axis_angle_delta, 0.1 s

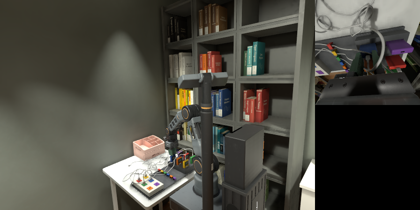R 446 -120 121, -1 0 -100, 1 -100 0, 25. Base. Camera -495 832 762, 74 -65 -18, -67 -74 -6

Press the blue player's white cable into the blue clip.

position: -0.2 0.0 2.8; gripper: 2.5
base: 0.0 0.0 0.0
